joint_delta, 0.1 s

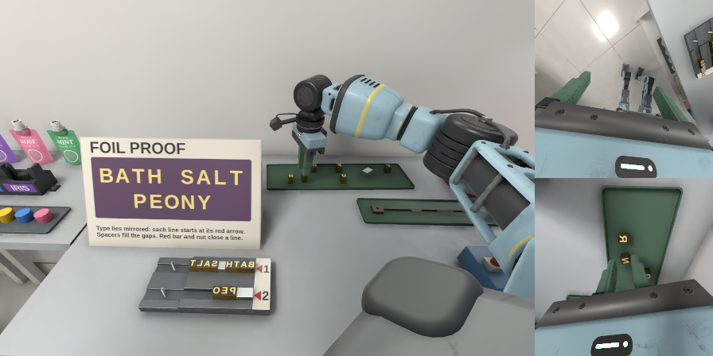R joints 110 61 -74 74 84 -94 -53, 566 -496 854, 1 1 -100, 90 -43 0, 26. L joints 156 48 -85 115 125 -106 74, 380 209 1106, -1 0 -100, 0 -100 0, 110. Torso joints 340. Base. Head -40 38. Camera 202 -56 1253, 60 -51 -61, -64 -76 0

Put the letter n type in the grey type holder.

R509502475500509515501500 B500500500 E501500
